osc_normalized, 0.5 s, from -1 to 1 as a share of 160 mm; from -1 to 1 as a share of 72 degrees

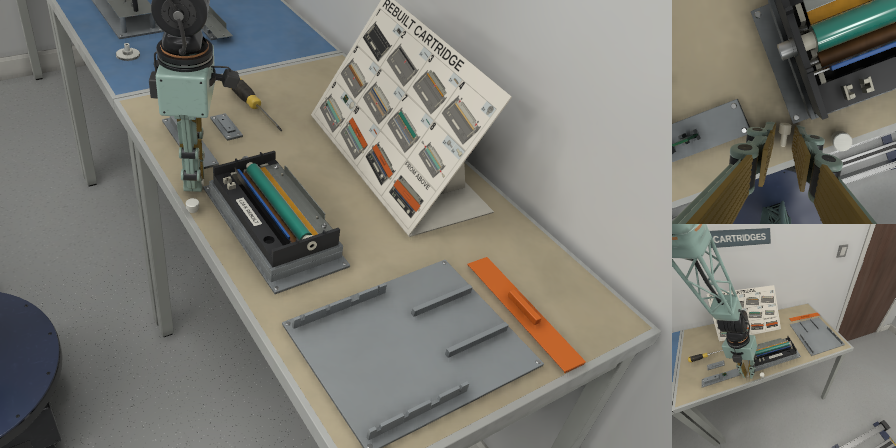R 537 -242 20, 0 0 -100, -48 -88 0, 24. Base. Camera 197 -1220 818, 43 62 -66, 86 -50 8

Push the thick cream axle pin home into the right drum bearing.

[-0.013, 0.033, 0.039, 0.001, 0.000, -0.010, 0.89, 0.000, 0.000, 0.000]
